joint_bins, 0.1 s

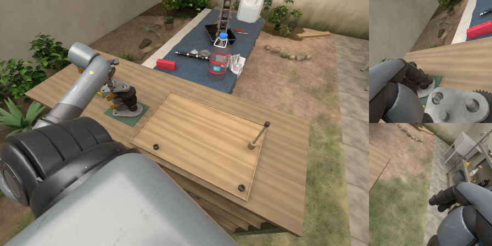R joints 5 135 -29 134 70 -17 63, 486 -380 331, 0 0 -100, 100 0 0, 96, tips 17 -13 122, 29 106 123, 6 107 125, -18 107 121. L joints -32 44 39 109 29 -70 43, 306 712 238, 5 4 -100, -48 -87 -6, 69, tips 17 13 122, 29 -102 125, 6 -44 75, -13 -40 67. Torso joints 815. Base. Head 43 54. Camera 104 50 721, 43 40 -81, 68 -73 0

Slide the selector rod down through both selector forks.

128 128 128 128 128 128 128 255 128 128 128 128 128 128 128 128 128 128 128 128 129 129 127 130 127 126 130 179 128 124 128 128 130 128 128 128 128 128 128 128 128 128 128 128 128 128
